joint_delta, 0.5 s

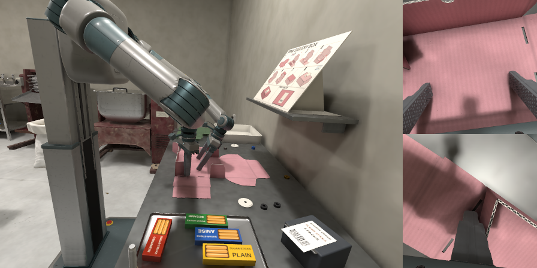R joints 58 25 -106 107 52 -74 67, 423 -72 21, 0 0 -100, -42 91 0, 0. L joints 59 13 -96 67 89 -83 53, 487 55 19, -47 1 -88, 3 100 0, 127. Torso joints 879. Base. Camera 418 -889 461, 7 96 -28, 100 -6 6

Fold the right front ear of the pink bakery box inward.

R448450544500465435754501 L493497496494495506492501 T499 B500500500
